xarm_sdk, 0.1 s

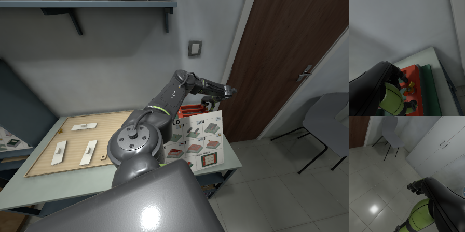R 331 -379 1210, 0 0 -100, 100 1 0, 96, tips 15 -12 123, 21 106 124, 4 106 125, -13 107 122, -28 104 102. L 536 569 906, 0 2 -100, 6 -100 -2, 28, tips 15 -18 124, 15 -77 125, 6 -44 74, -10 -41 63, -22 -39 59. Base. Head 66 43. Camera 56 76 1435, 30 67 -68, 91 -41 0
right.set_servo_cartesian([331.4, -378.5, 1210.0, 179.8, 0.0, 90.5])
right.set_gripper_position(850)
right.move_thumb(15.0, -12.1, 123.1)
right.move_index(21.1, 105.7, 124.2)
right.move_middle(4.0, 106.3, 125.3)
right.move_ring(-12.5, 106.7, 121.6)
right.move_little(-28.1, 104.4, 102.2)
left.set_servo_cartesian([535.5, 569.3, 905.9, -178.8, 0.1, 3.3])
left.set_gripper_position(244)
left.move_thumb(15.0, -17.6, 124.0)
left.move_index(15.2, -76.8, 125.1)
left.move_middle(6.0, -43.5, 74.0)
left.move_ring(-10.1, -40.8, 63.2)
left.move_little(-21.5, -38.9, 59.2)
base.move(0.0, 0.0, 0.0)
head.move(65.9, 43.1)

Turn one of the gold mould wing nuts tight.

right.set_servo_cartesian([331.4, -378.8, 1210.0, 179.8, 0.0, 90.5])
right.move_thumb(14.9, -12.0, 123.1)
left.set_servo_cartesian([550.3, 558.7, 908.7, -179.4, -0.1, 2.8])
left.set_gripper_position(248)
left.move_thumb(15.0, -17.7, 124.0)
left.move_index(15.0, -77.5, 124.8)
left.move_middle(5.8, -43.6, 73.9)
left.move_ring(-10.1, -40.8, 65.2)
left.move_little(-21.1, -38.9, 59.6)
